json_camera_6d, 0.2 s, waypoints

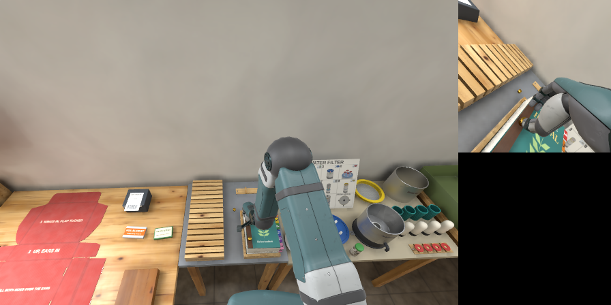R 85 312 946, 0 72 70, -19 -68 71, 28, tips 15 25 124, 21 68 126, 4 68 125. Base. Camera 1028, 0 -72 -70
{"arm": {"position": [0.085, 0.312, 0.946], "rotation": [-0.982, 0.129, -0.137, -0.188, -0.684, 0.705], "gripper": 0.028, "thumb": [0.015, 0.025, 0.124], "index": [0.021, 0.068, 0.126], "middle": [0.004, 0.068, 0.125]}, "base": [0.000, 0.000, 0.000]}

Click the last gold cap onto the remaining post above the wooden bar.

{"arm": {"position": [0.053, 0.257, 1.000], "rotation": [-0.985, 0.121, -0.126, -0.174, -0.687, 0.706], "gripper": 0.028, "thumb": [0.015, 0.024, 0.124], "index": [0.021, 0.068, 0.125], "middle": [0.004, 0.069, 0.125]}, "base": [0.000, 0.000, 0.000]}
